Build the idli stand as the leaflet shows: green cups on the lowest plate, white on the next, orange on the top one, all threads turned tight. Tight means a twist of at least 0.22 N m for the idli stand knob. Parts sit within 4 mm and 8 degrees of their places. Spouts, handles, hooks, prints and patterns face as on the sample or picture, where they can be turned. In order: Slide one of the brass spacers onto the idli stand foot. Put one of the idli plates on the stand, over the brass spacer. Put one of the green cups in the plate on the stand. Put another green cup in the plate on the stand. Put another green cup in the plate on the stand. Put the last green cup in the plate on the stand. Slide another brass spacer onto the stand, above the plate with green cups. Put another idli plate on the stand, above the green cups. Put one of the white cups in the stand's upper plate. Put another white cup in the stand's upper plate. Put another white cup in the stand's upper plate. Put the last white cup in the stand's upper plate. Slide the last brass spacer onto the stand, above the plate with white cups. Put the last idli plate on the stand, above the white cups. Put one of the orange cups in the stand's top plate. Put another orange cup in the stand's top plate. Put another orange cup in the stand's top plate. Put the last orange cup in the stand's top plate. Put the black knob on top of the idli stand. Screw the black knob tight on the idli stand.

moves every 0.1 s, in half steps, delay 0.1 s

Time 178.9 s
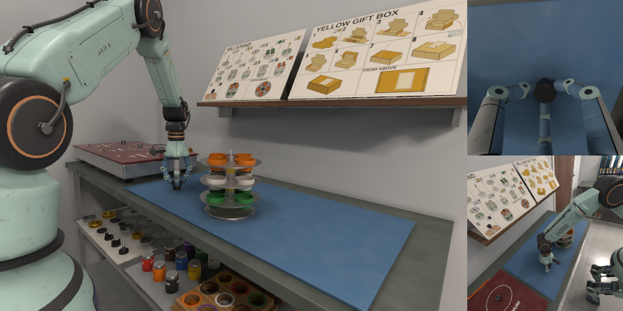C509 R448555470500600500478500598034t500475646i521512646m478512646e441439403

R522434480500484500500
R528434475500474500500
R532440471500466500500
R532444471500462500500
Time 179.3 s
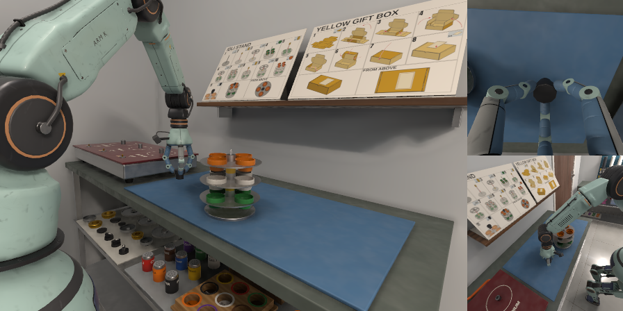C509 R452542466500600501466499594034t500475646i521512646m479512646e442431395

R532448471498462500500
R532452471498464500500
R533452469500464500500
R537452467500464500500
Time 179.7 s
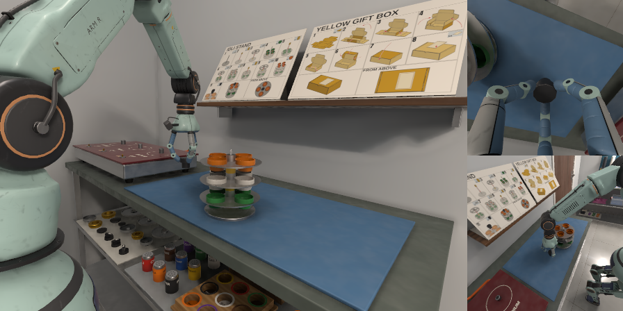C509 R459531460499600500441499581034t500475646i521512646m479512646e443425386

R537454467498464500500
R537456467498462498500
R537458467500462498500
R539458464500462500500
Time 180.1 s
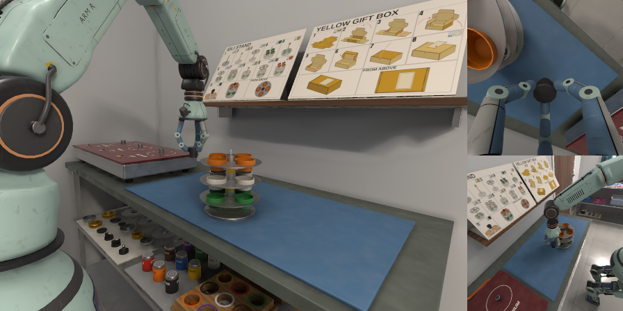C509 R467521452499600500421499561034t500475646i521512646m479512646e444419378

R541460462500464500500
R541466462500464500500
R543466462498462500500
R543470460498464498500
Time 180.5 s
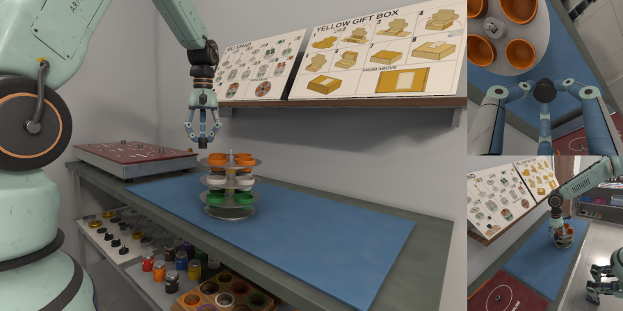C509 R475512444499600501407499536034t500475646i521512646m479512646e445415370

R544474458500464498500
R546478456500462500500
R548482456498464500500
R554492453498470500500
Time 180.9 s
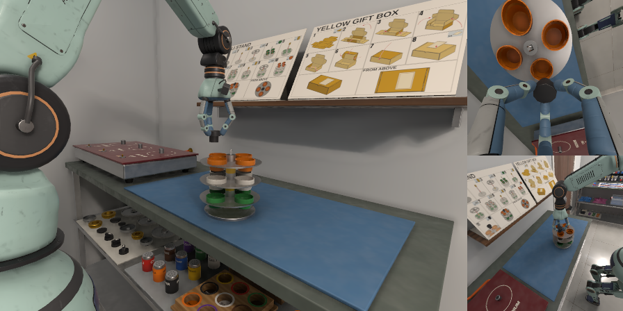C509 R485506434499600501400499509034t500475646i521512646m479512646e445413364

R554504453500476500500
R541512464500486498500
R524514478
R509508491
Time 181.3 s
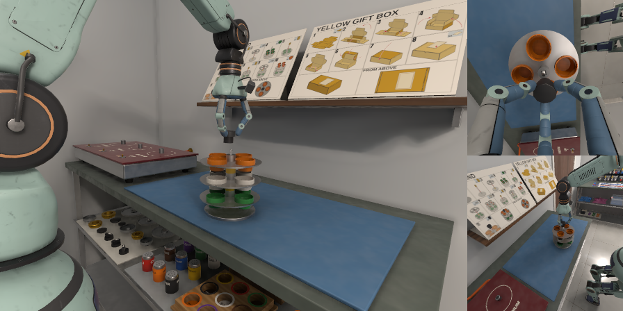C509 R495506425499600501400499490034t500475646i521512646m479512646e446412361

R502502498
hold
R500500500
R500502500
R500506502
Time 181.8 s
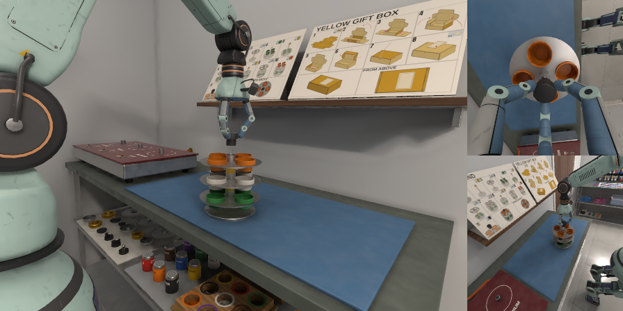C509 R497507423500600500400500490034t500475646i521512646m479512646e447412361

R500508502498500498500
R500510500
R498512500
R500512500
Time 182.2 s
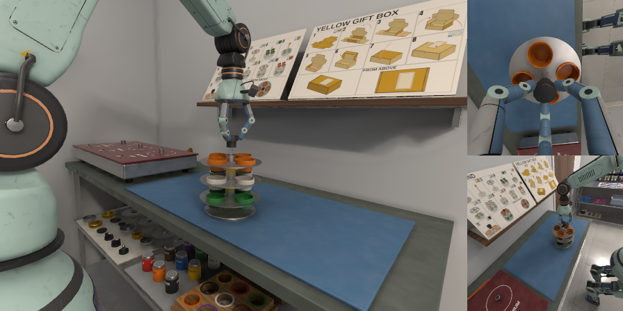C509 R497509424501600499400501490034t500475646i521512646m479512646e447413362

R500510500
R500510500
R500510502
R500510500
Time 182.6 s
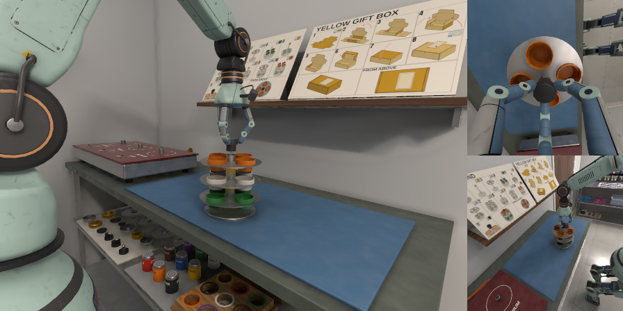C509 R497512424501600499400501490034t500475646i521512646m479512646e448413362

R500508500
hold
hold
R500502500500516500500
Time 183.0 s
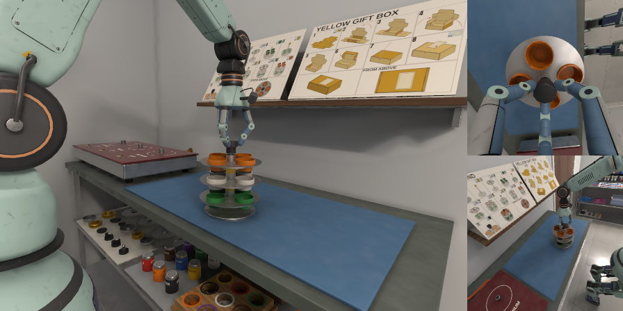C509 R497513424501600499400501490034t500475646i522512646m479512646e448413363

R500502500500534500500
R500502500500556500500
R500502500500576500500
R500502500500592500500
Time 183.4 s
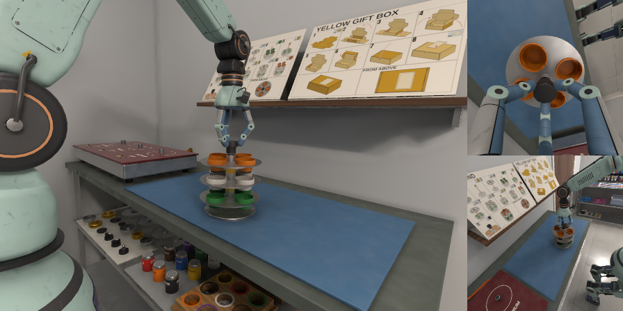C509 R497513424500600499403501522034t500475646i522511646m479513646e448413363

R502502500500600502500
R502502500502608502500i486494494m512491494
R500502500500606500500
R500502500500606500500
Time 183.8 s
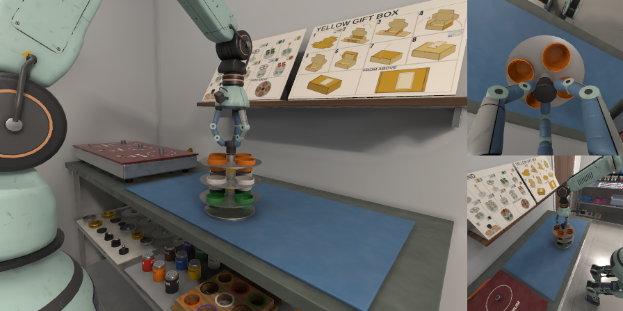C509 R497513424499600500445499584034t500475646i522512646m479513646e448414363

R502502500500606500500
R502502500500604500500
R502502500500606500500
R500502498500606500500
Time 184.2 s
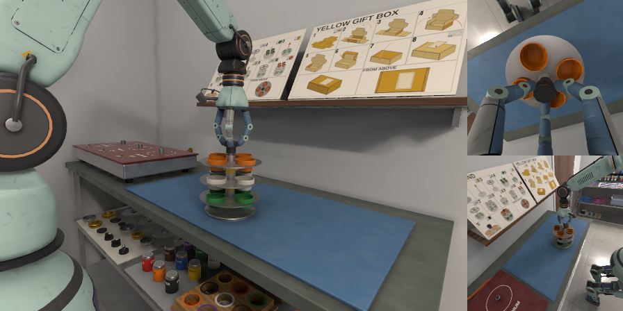C509 R497513424499600500522500598034t500475646i522512646m479512646e448414363

R500502498500606500500
R500502498500606500500
R500502498500606500500
R500502498500604500500
